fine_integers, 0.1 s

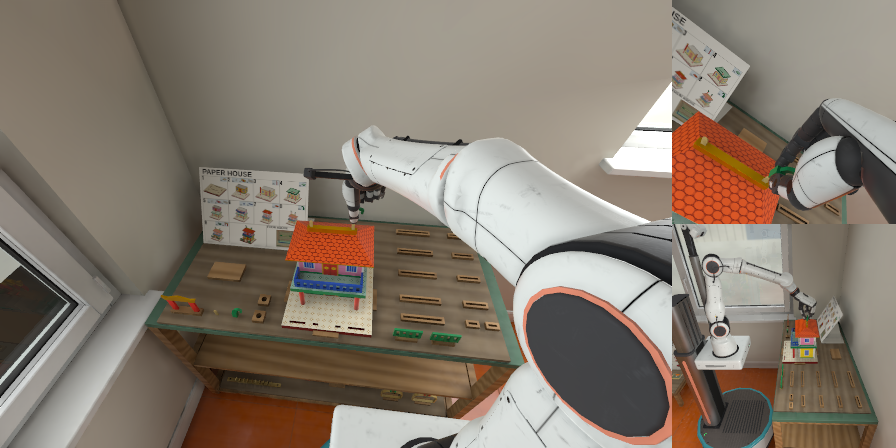R 599 178 1094, 0 1 -100, 100 1 0, 0, tips 22 52 176, 23 80 178, 9 64 89, -15 61 79, -31 59 72. Base. Camera 23 166 1615, 71 8 -70, 11 -99 0
59932,17841,109429,-22055,-22288,-106,0,2157,5209,17643,2300,8012,17790,948,6401,8899,-1454,6079,7944,-3110,5912,7241,0,0,0

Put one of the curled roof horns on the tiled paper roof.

59851,17951,109172,-22360,-21983,-228,0,2238,6305,17323,2456,6997,17455,943,6395,8876,-1452,6091,7916,-3026,5861,7301,-2,3,-2
